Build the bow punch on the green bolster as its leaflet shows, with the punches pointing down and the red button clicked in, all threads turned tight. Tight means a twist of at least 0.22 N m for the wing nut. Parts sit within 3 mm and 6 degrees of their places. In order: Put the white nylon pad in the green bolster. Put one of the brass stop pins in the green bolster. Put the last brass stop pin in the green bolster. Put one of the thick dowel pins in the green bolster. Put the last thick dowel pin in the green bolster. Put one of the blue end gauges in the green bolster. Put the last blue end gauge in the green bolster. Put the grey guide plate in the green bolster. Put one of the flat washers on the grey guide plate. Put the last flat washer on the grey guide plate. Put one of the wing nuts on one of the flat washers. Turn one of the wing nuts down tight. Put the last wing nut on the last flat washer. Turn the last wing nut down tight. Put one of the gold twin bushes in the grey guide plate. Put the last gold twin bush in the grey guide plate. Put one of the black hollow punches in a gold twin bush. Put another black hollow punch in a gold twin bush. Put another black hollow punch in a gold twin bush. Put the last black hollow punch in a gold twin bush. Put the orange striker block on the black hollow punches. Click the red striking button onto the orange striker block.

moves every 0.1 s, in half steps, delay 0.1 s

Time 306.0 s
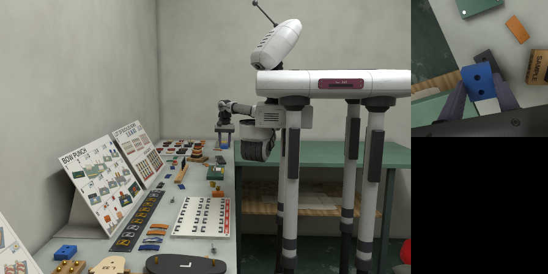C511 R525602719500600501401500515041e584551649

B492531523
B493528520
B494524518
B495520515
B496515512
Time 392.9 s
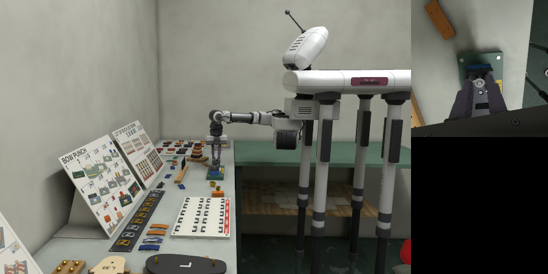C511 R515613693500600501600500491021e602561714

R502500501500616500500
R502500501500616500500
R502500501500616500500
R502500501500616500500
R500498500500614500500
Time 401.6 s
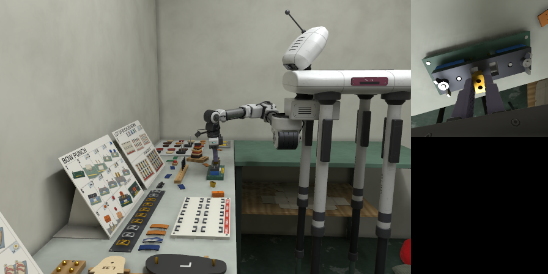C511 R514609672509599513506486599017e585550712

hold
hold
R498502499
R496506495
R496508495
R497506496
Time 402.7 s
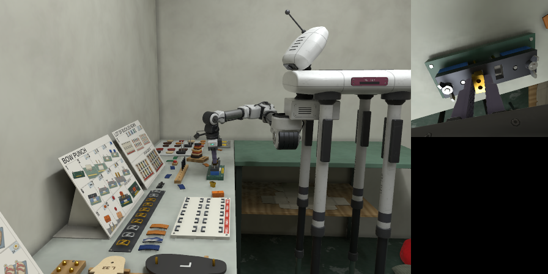C511 R513611670509599514507486599017e582550712

R498506499495500504500
R500508500489500508500
R500508500488500510500
R500510500486500510500
R502510501486500510500
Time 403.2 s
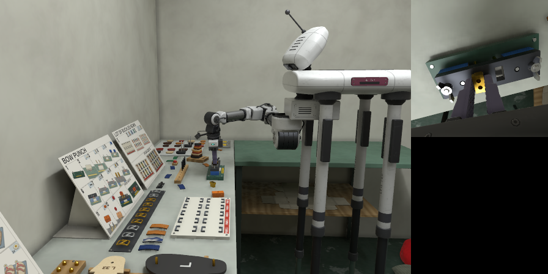C511 R513612671505600508507492599017e588555714

R502508501488500510500
R500508500
hold
hold
R500502500
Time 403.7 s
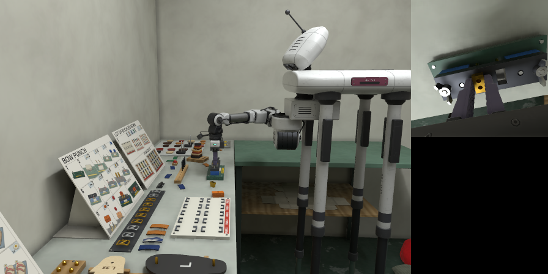C511 R513614671500600501507499600017e592558714

hold
hold
R500502500500500500510
R500502500500500500507
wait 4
R500492500
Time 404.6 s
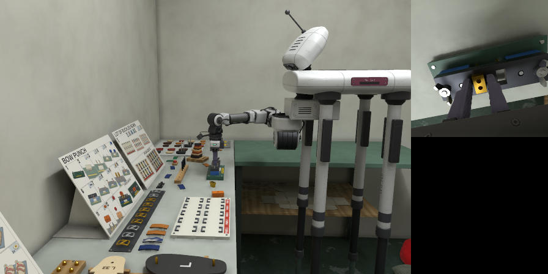C511 R513614671500600501507499600024e592558714

R500480500500502500500
R498464486500518500509
R496450460500542500500
R493454427500558500500
R491476396498564499500
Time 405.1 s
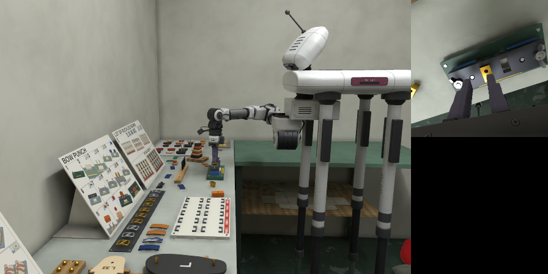C511 R512605663499600501532499595024e587551713

R490494380498564499500
R489500375498566499500e405444466
R489506377498566499500e397468464
R491516383498566499500e393490462
R492534408500550500500e410502469
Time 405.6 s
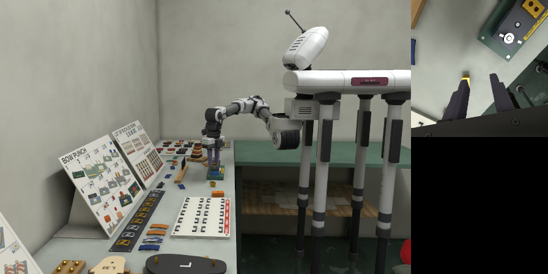C511 R510606632500600501578499562033e562541705

R495550445499526502500
R499554477
R500542496
R500524500
R500510500500500500500
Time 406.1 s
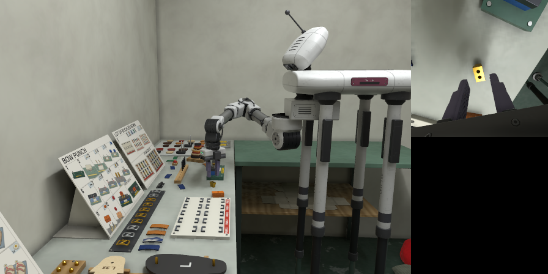C511 R509616625499600501585500553033e554544702

R500502500
hold
hold
hold
R498516499
R498532499500502500500
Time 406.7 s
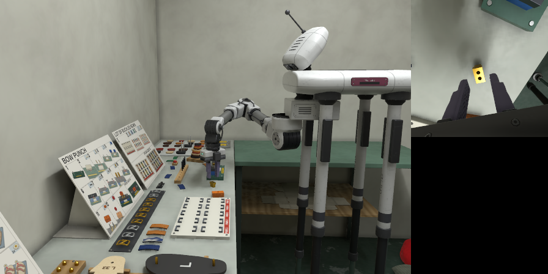C511 R509618625499600501585500552033e553545702

R500538500
R500532500
R500518500
hold
hold
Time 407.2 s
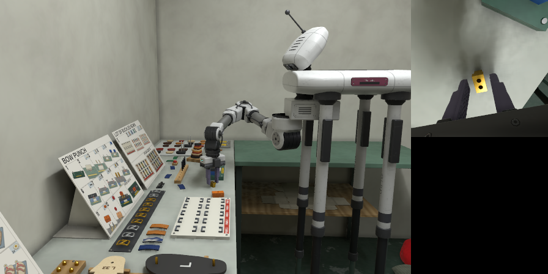C511 R509624625499600501586500552033e552548702

R500500500500500500467
hold
hold
hold
hold
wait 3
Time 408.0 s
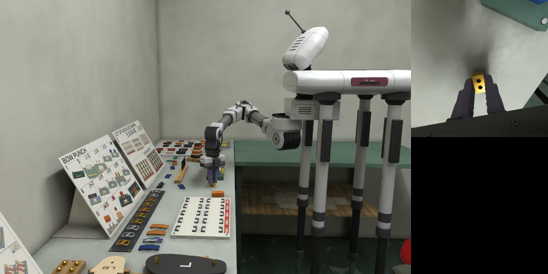C511 R509624625499600501586500552017e552548702

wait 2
R500482500500498500500
R501460503498492499500
R501426512496474500500
R502404526492454503500
R505422568491444504500
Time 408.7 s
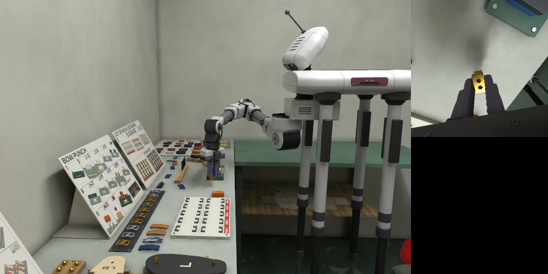C511 R509614626499600498579501562017e555545703

R510458611490440502500
R512484637491440500500
R514492642491442500500
R516494642494444499500
R517496637494446499500
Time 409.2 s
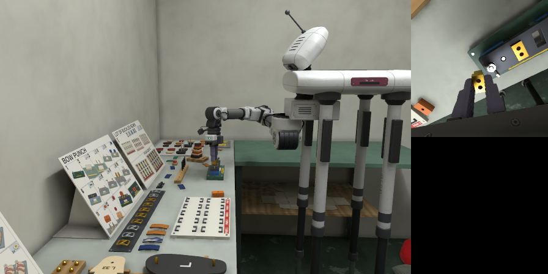C511 R512604659502599489533510594017e586559714

R513506617495454497500
R511516591496464498500
R505526552499478497500
R501528521
R498520504
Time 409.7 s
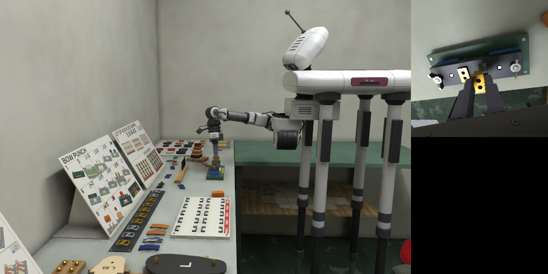C511 R514608679508599487507513599017e594567715

R500508500
hold
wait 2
R499502502
R501506503
R500508504
